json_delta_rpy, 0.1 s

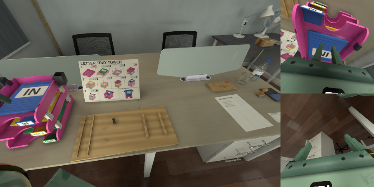R 169 -326 725, 41 0 -91, -2 100 -1, 110. L 236 688 1047, 26 20 -94, -55 83 2, 28. Base. Head 20 44. Camera 134 28 1404, 68 25 -69, 34 -94 0

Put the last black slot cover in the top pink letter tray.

{"left": {"position": {"x": 11.1, "y": -20.2, "z": -1.2}, "rotation": {"roll": 0.4, "pitch": -0.5, "yaw": 0.7}}}
